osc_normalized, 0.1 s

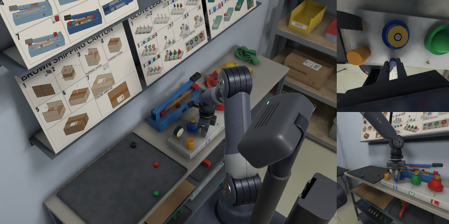R 391 -254 915, 0 0 -100, 34 -94 0, 20. Base. Camera -157 665 2114, 45 -54 -71, -77 -64 0

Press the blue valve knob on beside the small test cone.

[0.001, -0.001, -0.022, 0.000, 0.000, 0.000, 0.80, 0.000, 0.000, 0.000]
